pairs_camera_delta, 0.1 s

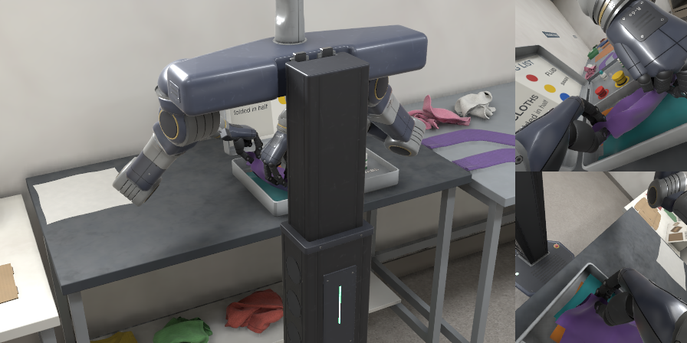R 74 24 1846, 26 80 55, -82 48 -32, 0, tips 14 42 122, 24 54 126, 6 56 123, -10 43 56, -22 42 51. L -17 -35 1960, 25 80 55, -82 48 -32, 0, tips 15 -45 122, 23 -57 125, 6 -58 123, -11 -43 56, -22 -42 51. Base. Camera 924, -3 -89 -45

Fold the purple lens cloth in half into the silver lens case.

R: position x=+3 y=-3 z=+0 rotation rx=-0.3 ry=-0.2 rz=+0.4 thumb thumb_x=+2 thumb_y=+12 thumb_z=-5 index index_x=-2 index_y=-10 index_z=-4 middle middle_x=+0 middle_y=-4 middle_z=-2 ring ring_x=+0 ring_y=+0 ring_z=+0 little little_x=+0 little_y=+0 little_z=+0 | L: position x=+3 y=-4 z=+0 rotation rx=+0.2 ry=-0.3 rz=+0.6 grip=+1 thumb thumb_x=+2 thumb_y=-10 thumb_z=-4 index index_x=-1 index_y=+8 index_z=-3 middle middle_x=+0 middle_y=+3 middle_z=-1 ring ring_x=+0 ring_y=+0 ring_z=+0 little little_x=+1 little_y=+0 little_z=+0 | base forward=+0 left=+0 turn_left=+0.0
